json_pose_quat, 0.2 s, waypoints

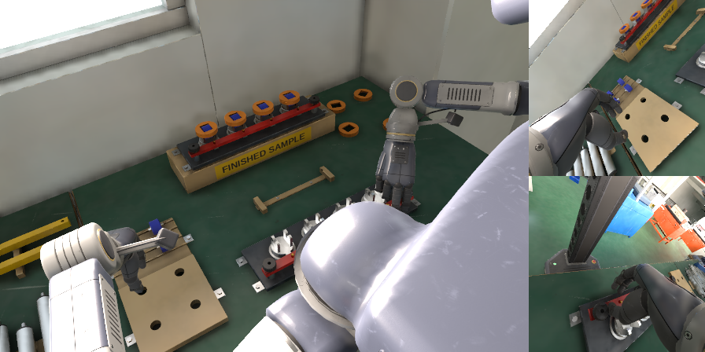R 357 -161 59, -1 0 -100, -70 72 0, 26, tips 14 30 123, 24 71 125, 6 71 125, -10 41 66, -21 39 59. L 423 403 152, 0 0 -100, -96 28 0, 33, tips 16 -23 124, 23 -71 125, 6 -71 125, -10 -40 66, -21 -39 60. Base. Camera -83 385 760, 66 -33 -68, -51 -86 -8
{"right": {"position": [0.357, -0.161, 0.059], "rotation": [0.004, 0.375, -0.927, 0.001], "gripper": 0.026, "thumb": [0.014, 0.030, 0.123], "index": [0.024, 0.071, 0.125], "middle": [0.006, 0.071, 0.125], "ring": [-0.010, 0.041, 0.066], "little": [-0.021, 0.039, 0.059]}, "left": {"position": [0.423, 0.403, 0.152], "rotation": [0.002, -0.601, 0.799, -0.001], "gripper": 0.033, "thumb": [0.016, -0.023, 0.124], "index": [0.023, -0.071, 0.125], "middle": [0.006, -0.071, 0.125], "ring": [-0.010, -0.040, 0.066], "little": [-0.021, -0.039, 0.060]}, "base": [0.000, 0.000, 0.000]}

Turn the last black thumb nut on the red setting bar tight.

{"right": {"position": [0.367, -0.175, 0.058], "rotation": [0.003, 0.376, -0.927, 0.000], "gripper": 0.032, "thumb": [0.011, 0.023, 0.124], "index": [0.024, 0.070, 0.125], "middle": [0.006, 0.070, 0.125], "little": [-0.021, 0.039, 0.060]}, "left": {"position": [0.423, 0.402, 0.152], "middle": [0.006, -0.070, 0.125], "ring": [-0.010, -0.040, 0.065], "little": [-0.022, -0.039, 0.059]}}
